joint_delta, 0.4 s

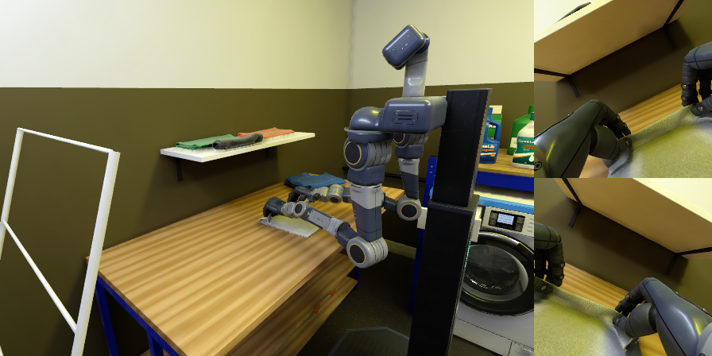R joints 34 -2 -51 92 -33 -15 45, 558 -68 843, 62 23 -75, 77 -6 63, 3, tips 17 36 125, 21 54 127, 4 53 128, -13 47 122, -28 49 110. L joints -23 -1 5 92 -33 -16 46, 558 74 842, 62 -23 -75, -77 -5 -63, 0, tips 15 -37 124, 20 -53 126, 3 -52 126, -13 -47 122, -28 -49 109. Torso joints 580. Base. Camera -224 986 1354, 64 -72 -28, -75 -66 -3

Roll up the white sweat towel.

R502464519505500530472497t501531486i498479491m501487493r500501500l500500500 L503478486504404511598500t503470486i499518492m501510495r500500500l500500500
